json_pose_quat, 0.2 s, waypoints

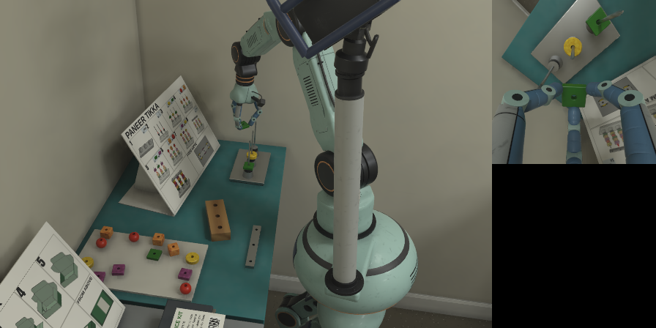R 379 -301 163, 0 -1 -100, 86 51 0, 34, tips 0 -25 147, 23 13 147, -20 12 146. Base. Camera -152 996 978, 30 -76 -58, -92 -39 4
{"arm": {"position": [0.379, -0.301, 0.163], "rotation": [0.001, 0.495, 0.869, -0.003], "gripper": 0.034, "thumb": [0.000, -0.025, 0.147], "index": [0.023, 0.013, 0.147], "middle": [-0.020, 0.012, 0.146]}, "base": [0.000, 0.000, 0.000]}

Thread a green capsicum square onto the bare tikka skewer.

{"arm": {"position": [0.376, -0.305, 0.172], "rotation": [0.002, 0.425, 0.905, -0.003], "gripper": 0.020, "thumb": [0.000, -0.018, 0.144], "index": [0.013, 0.006, 0.143], "middle": [-0.013, 0.008, 0.143]}}
